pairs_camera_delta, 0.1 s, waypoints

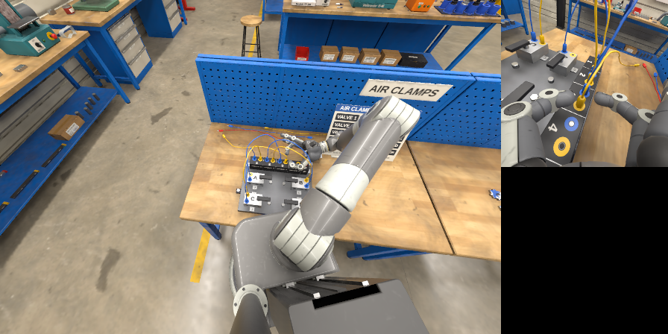R 195 -48 937, -92 28 26, -17 -92 36, 29, tips 0 -27 157, 30 124 157, 0 25 160, -30 123 159. Base. Camera 889, 0 -52 -85

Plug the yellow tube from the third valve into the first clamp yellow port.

position x=+30 y=-17 z=+10 rotation rx=-0.7 ry=-0.3 rz=+0.2 grip=-2 thumb thumb_x=+0 thumb_y=+1 thumb_z=+0 index index_x=+0 index_y=+1 index_z=-1 middle middle_x=+0 middle_y=-1 middle_z=+0 ring ring_x=+0 ring_y=+1 ring_z=-1 | base forward=+0 left=+0 turn_left=+0.0
